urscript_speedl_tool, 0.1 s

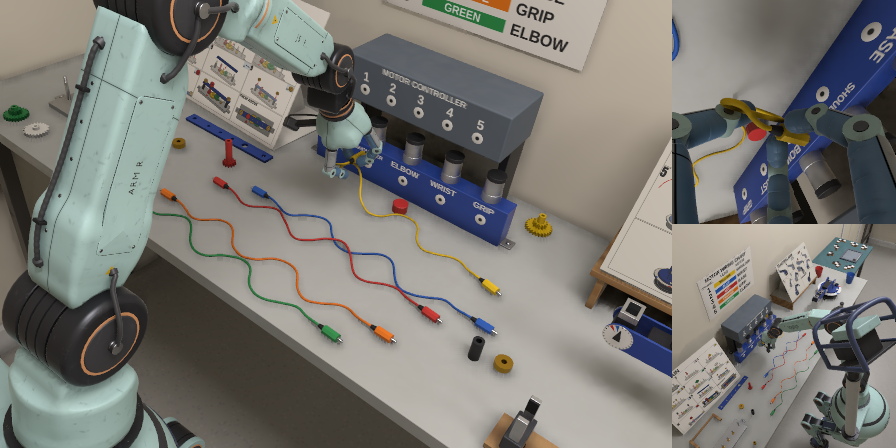R 87 632 953, 29 89 36, 54 -46 71, 23, tips 0 -34 143, 13 2 140, -13 1 139. Base. Camera 729, 5 64 77, 100 -8 0

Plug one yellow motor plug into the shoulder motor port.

speedl(in_tool([0.015, -0.018, 0.042, 0.06, 0.03, -0.03]), a=5)
rq_move(240)
set_thumb([0.000, 0.000, 0.000])
set_index([0.000, 0.000, 0.000])
set_middle([0.000, 0.000, 0.000])
set_base([0.000, 0.000, 0.00])
